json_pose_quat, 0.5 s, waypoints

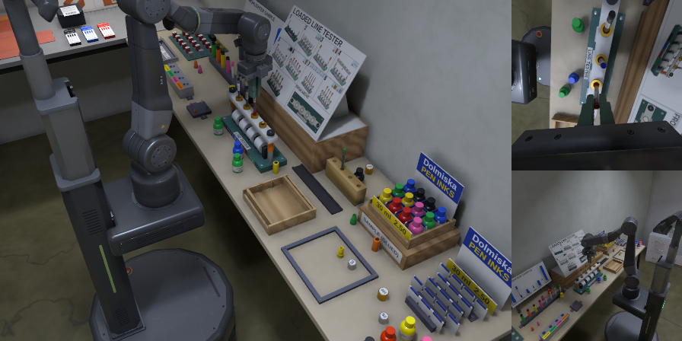R 442 69 226, 0 1 -100, 96 26 0, 8. Base. Camera -170 -1174 1088, 33 68 -65, 89 -45 -1
{"arm": {"position": [0.442, 0.069, 0.226], "rotation": [0.006, -0.606, -0.795, -0.004], "gripper": 0.008}, "base": [0.000, 0.000, 0.000]}

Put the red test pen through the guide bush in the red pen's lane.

{"arm": {"position": [0.441, 0.068, 0.203], "rotation": [0.005, -0.606, -0.795, -0.005], "gripper": 0.006}}
